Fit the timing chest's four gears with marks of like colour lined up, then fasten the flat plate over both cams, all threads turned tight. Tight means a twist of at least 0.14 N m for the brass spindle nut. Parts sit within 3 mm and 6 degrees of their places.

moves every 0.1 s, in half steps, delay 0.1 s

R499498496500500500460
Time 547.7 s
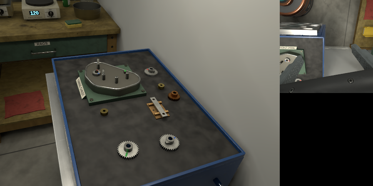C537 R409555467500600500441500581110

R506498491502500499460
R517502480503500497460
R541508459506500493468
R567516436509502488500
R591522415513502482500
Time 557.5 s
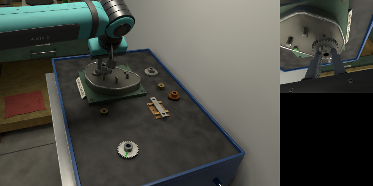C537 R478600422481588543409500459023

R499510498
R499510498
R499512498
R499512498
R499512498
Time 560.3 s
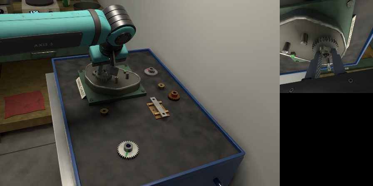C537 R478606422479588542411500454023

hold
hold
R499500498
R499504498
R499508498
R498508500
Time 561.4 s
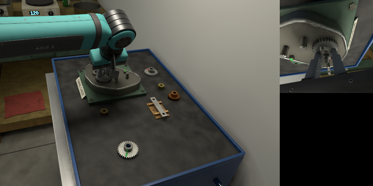C537 R478609422478588542411500453023

hold
R499496498
hold
hold
hold
R499498498500500500512
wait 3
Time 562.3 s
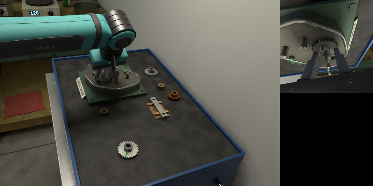C537 R478609422478588542411500453035

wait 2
R498484500500506500500
R500466500502512500500
R517440498504526501500
R541428494508540502513
R585440488510556502500
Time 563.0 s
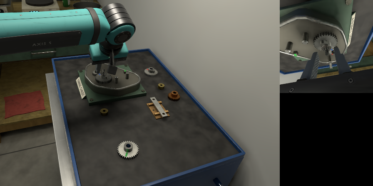C537 R480603422482588545407500462035

R622468482512570503500
R648494483514588501500
R657510481515602499500
R655516480514610495500
R651520479512610493500
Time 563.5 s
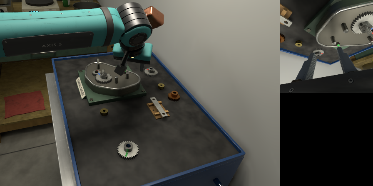C537 R508598418511583555403498523048

R643524481511602490500
R629528484507590489500
R604530488504574491500
R580530491502560492500
R551528494501542496500
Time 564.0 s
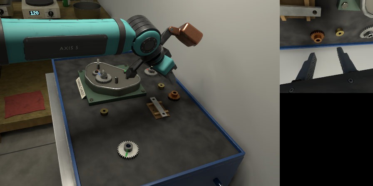C537 R537604414549579538440499580048

R528524496500526498500
R509514498499514498500
R502506499
hold
hold
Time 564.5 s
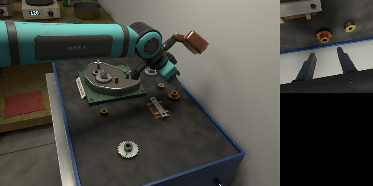C537 R542608414556578529454500589048

R502512500
R505526503
R509542504
R511548507
R509544506
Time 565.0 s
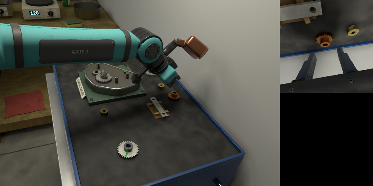C537 R543614415556578529454500589048

R507536504
R503522503
R502512500
hold
hold
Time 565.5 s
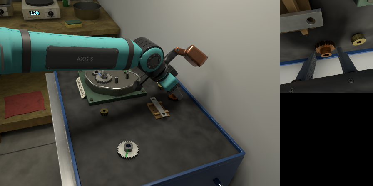C537 R545620416556578529454500589048

hold
R498498500500500500460
R498498500500500500460
R498498500500500500462
hold
R498494500
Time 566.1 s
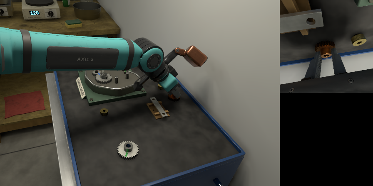C537 R545620416556578529454500589023

R496482499
R492464498500502500500
R465438500500506500500
R432420500500508500500
R395416501500512500500
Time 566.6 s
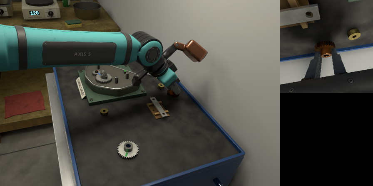C537 R542614416556578528455500589023

R368424501500514500500
R355440502500518500500
R351452503500518500500
R357466502500518500500
R370478501502518500500
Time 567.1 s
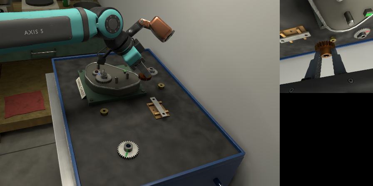C537 R513600416560578521466500594023

R391492500501516502500
R414504499500512502500
R442512500
R467516500500504500500
hold
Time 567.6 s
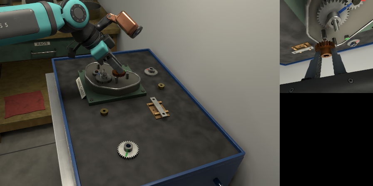C537 R493600417561578515476500597023

R494506499
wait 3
R498498500
R498500500
R498504500
R498508500
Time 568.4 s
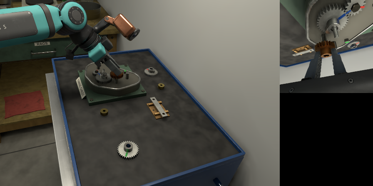C537 R492601417561578515476500597023

R498510500
R498512500
R499512498
R499512498
R499512498
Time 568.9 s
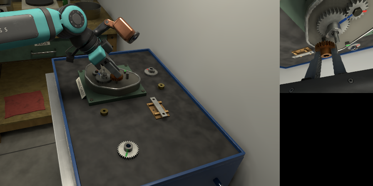C537 R492604417561578515476500597023

R498510500
R498510500
R498510500
R499512498
R499512498
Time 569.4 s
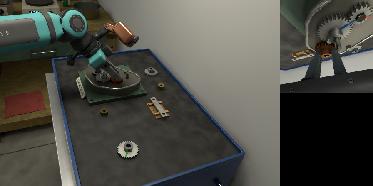C537 R492607417561578515476500597023

R499510498
hold
hold
R499498498
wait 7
R499496498500500500512
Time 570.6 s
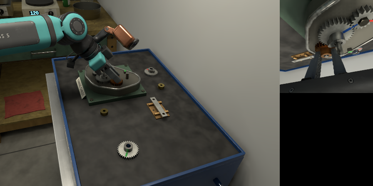C537 R492609417561578515476500597023

R499498498
hold
hold
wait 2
R499484498499498504500
R500472490498496508500
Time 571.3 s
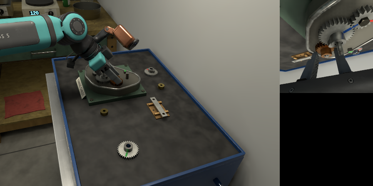C537 R492609417561578515476500597035

R508464452496490516500
R514468409492484523513
R521476371488478530500
R525486358488472534500
R526496354483466537500
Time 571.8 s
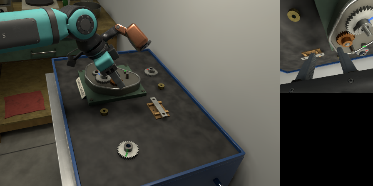C537 R495603401546587517466500594048

R527502350480462540500
R527510346475460541500
R526514344474462541500
R524522351473468535500
R521528365476474529500
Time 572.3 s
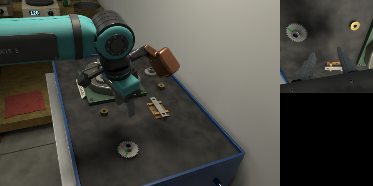C537 R501605368514598511440500580048

R517530399480482522500
R510530434484488515500
R504522468490492508500
R499512485
hold
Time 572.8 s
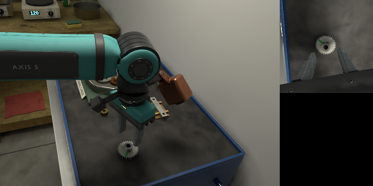C537 R504611351500600501431499573048

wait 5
R498498501
hold
hold
hold
R498508500
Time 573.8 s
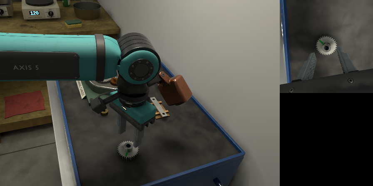C537 R504611351500600500431500572048

R496522499
R496536499
R496542499500502500500
R498538500
R498530500
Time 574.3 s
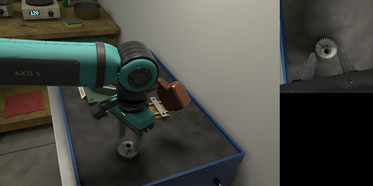C537 R503617351500600500431500573048

R498520500
R498510500
hold
hold
hold
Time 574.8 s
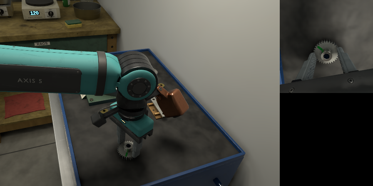C537 R504622351500600500432500573048

R498498501500500500460
R498498501500500500460
R498498500500500500462
hold
R498496500500502500500
R498482500500520500500
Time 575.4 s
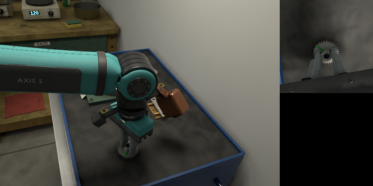C537 R504622351500600500432500573023

R497466505500542500500
R494446532500572500500
R494432565500594500500
R493432595500606500500
R493440614500608500500
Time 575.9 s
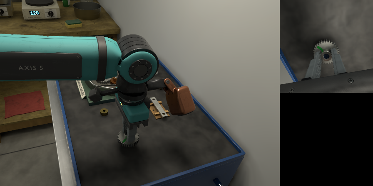C537 R503613358500600500471500596023

R491452621500608500500
R490460625500606500500
R489464627500606500500
R489468629500606500500
R491472630502606500500
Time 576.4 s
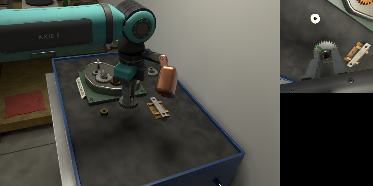C537 R502603385500600499550500587023

R490478631502608500500
R490482631502610500500
R489490627502612500500
R491496613502616500500
R494506593502612500500
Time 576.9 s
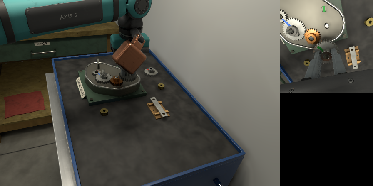C537 R500599413501600499598500521023

R494512565502594500500
R497514536501570502500
R499508514501540502500
hold
hold
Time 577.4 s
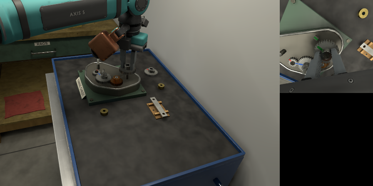C537 R500602425500600500593500464023

hold
hold
hold
hold
R499498496
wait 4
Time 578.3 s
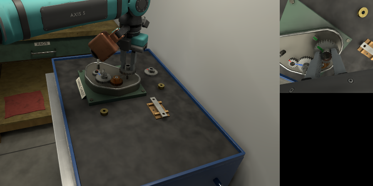C537 R500602424499600500593501463023

R498498500
R498500500
R498504500500502498500
R498508500
R498510500
R499510498500500500500
R499510498
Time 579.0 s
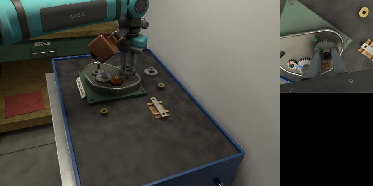C537 R500604425500600500593500463023

R499510498
R498510500
R500510500
R500510498
R499510498
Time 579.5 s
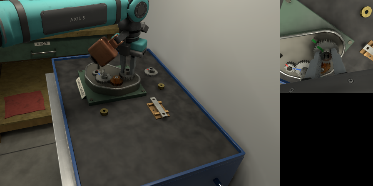C537 R500607425500600500593500463023

R499510498
R499510498
R498506500
hold
hold
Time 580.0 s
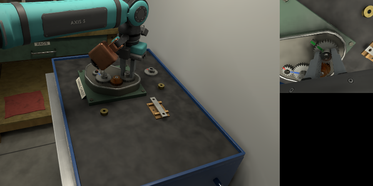C537 R500610425500600500593500463023

hold
R499500498500500500512
hold
hold
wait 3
R500482500500494500500
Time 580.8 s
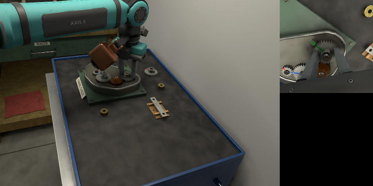C537 R500610424500600500593500463035

R506466508500484500500
R528458536500468500500
R557464570500454500513
R582482602500436500500
R593500616500426500500
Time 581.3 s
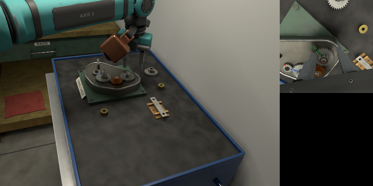C537 R506604432500600500598500482048

R590518613500426500500
R577528597500436498500
R553534569502452499500
R530532538502468499500
R511520515
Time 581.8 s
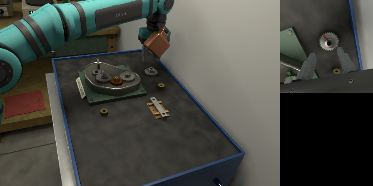C537 R523609453499600500595501530048

R503508503
hold
R500498498500500500500
hold
R499500498
R499510498500496500500
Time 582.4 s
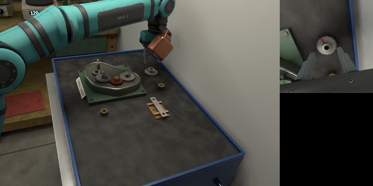C537 R524611454500600500594500534048

R498522500
R500534500500494500500
R500540500
R500538500500496500500
R499530498
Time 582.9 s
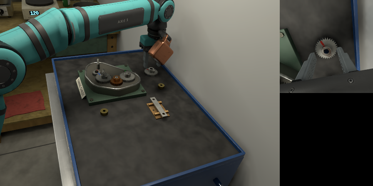C537 R524617454500600500593500537048

R499518498
R499510498
hold
hold
hold
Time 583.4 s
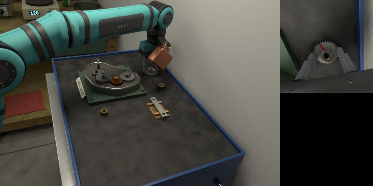C537 R524622454500600500592501538048

hold
R499496498500500498460
R499498498500500498460
R499498498500500500464
hold
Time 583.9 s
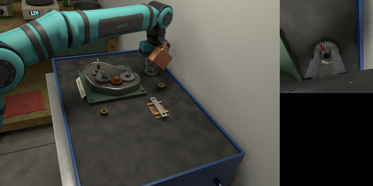C537 R524622454500600500592500538023

R498488500
R499474498
R481450493500488500500
R455426483500468500500
R420412474500436498500
